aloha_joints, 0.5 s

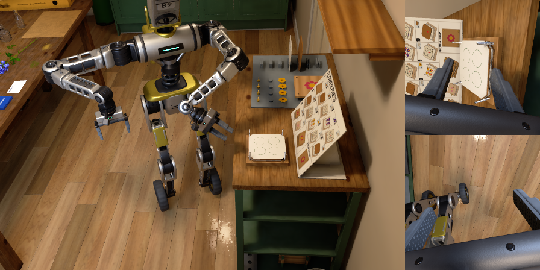R joints 92 89 -99 131 -95 85 -137, 299 -340 124, 0 0 -100, 0 -100 0, 110. L joints 95 4 -119 89 54 -106 45, 516 110 138, 56 66 -51, -36 -36 -86, 52. Torso joints 459. Base. Camera 1691 -298 1253, -72 18 -67, 31 95 -8
[1.655, 0.064, -2.072, 1.557, 0.950, -1.848, 0.786, 0.48, 1.605, 1.553, -1.728, 2.293, -1.650, 1.477, -2.398, 1.00, 0.459, 0.000, 0.000, 0.000]

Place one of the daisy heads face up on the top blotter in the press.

[1.771, 0.582, -2.123, 2.089, 0.956, -1.630, 0.692, 0.48, 1.605, 1.554, -1.727, 2.293, -1.650, 1.479, -2.397, 1.00, 0.459, 0.000, 0.000, 0.000]
